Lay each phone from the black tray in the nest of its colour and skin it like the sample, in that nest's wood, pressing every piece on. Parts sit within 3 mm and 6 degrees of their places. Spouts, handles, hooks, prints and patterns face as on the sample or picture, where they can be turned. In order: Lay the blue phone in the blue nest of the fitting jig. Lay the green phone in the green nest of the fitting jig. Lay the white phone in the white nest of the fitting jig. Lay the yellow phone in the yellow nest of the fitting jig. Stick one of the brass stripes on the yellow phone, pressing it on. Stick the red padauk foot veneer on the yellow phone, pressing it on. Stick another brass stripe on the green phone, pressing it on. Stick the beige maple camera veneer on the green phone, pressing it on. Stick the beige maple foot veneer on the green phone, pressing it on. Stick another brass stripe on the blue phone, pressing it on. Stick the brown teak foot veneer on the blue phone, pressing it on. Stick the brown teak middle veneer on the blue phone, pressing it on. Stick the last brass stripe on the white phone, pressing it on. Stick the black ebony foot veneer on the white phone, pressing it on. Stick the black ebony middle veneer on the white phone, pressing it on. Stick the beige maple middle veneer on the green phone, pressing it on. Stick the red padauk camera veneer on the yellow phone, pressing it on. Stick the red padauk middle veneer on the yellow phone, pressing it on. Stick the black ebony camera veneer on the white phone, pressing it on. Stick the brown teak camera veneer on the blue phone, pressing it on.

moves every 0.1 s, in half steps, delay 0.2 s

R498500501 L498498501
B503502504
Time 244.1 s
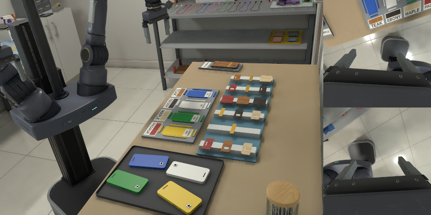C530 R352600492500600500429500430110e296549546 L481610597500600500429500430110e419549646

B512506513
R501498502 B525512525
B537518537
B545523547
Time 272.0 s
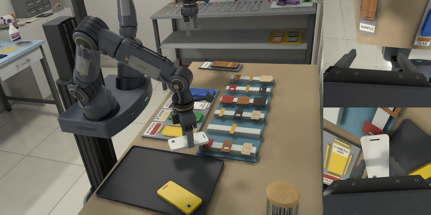C530 R499663477500600500533500406063e433565495 L522623649500600500461500408110e447548662

R512498603502410499500
R512498603502408499500
R512498603500408500500
R512498600500410500500
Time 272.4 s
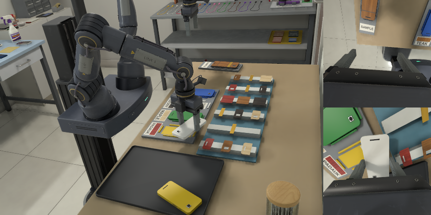C530 R502663499500600500583500444063e435564496 L522623649500600500461500408110e447548662

R512498603500410500500
R512498603500414500500
R512498603500416500500
R512500603500416500500
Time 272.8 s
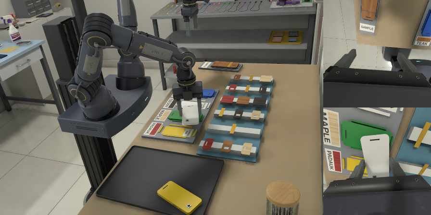C530 R505663520500600500600500507063e441566499 L522623649500600500461500408110e447548662

R510502597500424500500
R510506597502426499500
R510514583502432499500
R508522562500438500500
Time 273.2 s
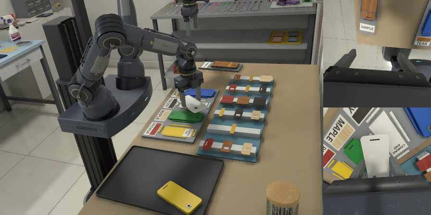C530 R507663539500600499583500556063e448568503 L522623649500600500461500408110e447548662

R503522537500446500500
R500518514502454499500
R497510502502474499500
R496504498500492500500
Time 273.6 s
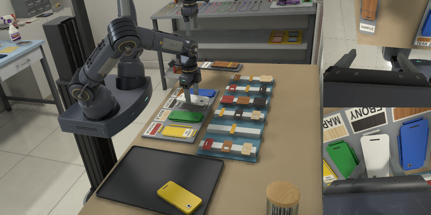C530 R509668552500600499549501587063e456573507 L522623649500600500461500408110e447548662

hold
hold
hold
hold
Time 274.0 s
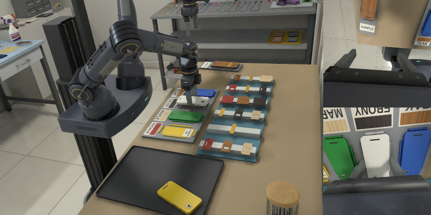C530 R509669553500600500539500592063e457575506 L522623649500600500461500408110e447548662

hold
R498496497
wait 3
R498508501
R500516500
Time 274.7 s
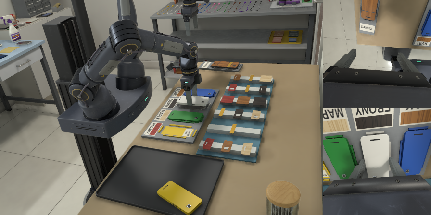C530 R509669552500600500539500592063e457575506 L522623649500600500461500408110e447548662

R499516498
R499512498
R497510499
R497506499
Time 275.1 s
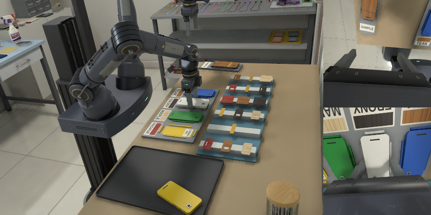C530 R509673552500600500539500592063e459576506 L522623649500600500461500408110e447548662

R497502499
R497502499500500500511
hold
hold
hold
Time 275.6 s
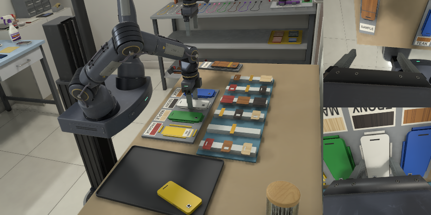C530 R509674552500600500539500592063e459577506 L522623649500600500461500408110e447548662

hold
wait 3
R499484498
R497468495500502500500
R495450482500518500500
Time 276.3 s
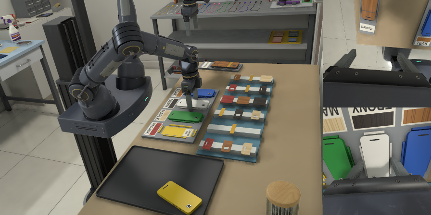C530 R509674552500600500539500592074e459576506 L522623649500600500461500408110e447548662

R490446461500536500500
R485456428500550500500
R480474400500558500500
R478488385500566500500
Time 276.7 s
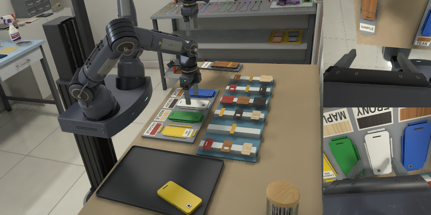C530 R508664547500600500554500584074e451570503 L522623649500600500461500408110e447548662

R478496385500572500500
R480500388500576500500
R479500384500580500500
R480498388500582500500e461494478
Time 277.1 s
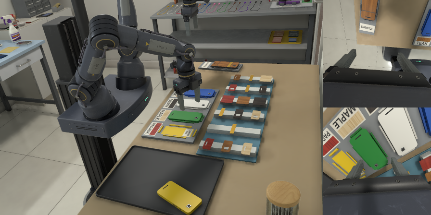C530 R504662524500600500587500548074e439566497 L522623649500600500461500408110e447548662

R478498389500586500500
R478500389500588500500
R480498388498588501500
R479498386498592501500
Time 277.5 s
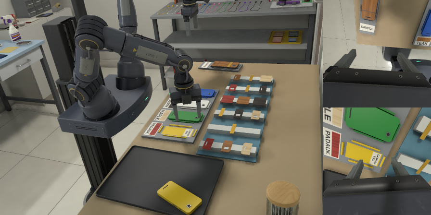C530 R501662503500600501600500497074e433565494 L522623649500600500461500408110e447548662

R479498386500594500500
R477500388500592500500
R478500389500590500500
R480500388497590499500
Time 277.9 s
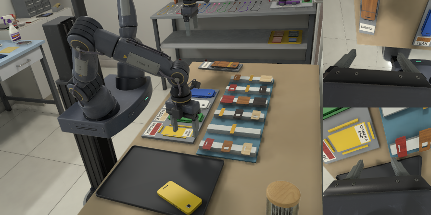C530 R497662479500600501576500435074e429565491 L522623649500600500461500408110e447548662

R480498388497588499500
R478498385500586500500
R480500388500580500500
R479502386500578500500
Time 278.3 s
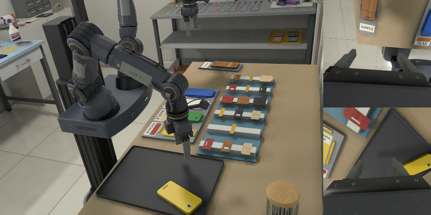C530 R492662452500600500513500401074e431570486 L522623649500600500461500408110e447548662

R480504393499572498500
R481514407497568499500
R485522424498562501500
R493526457500554500500
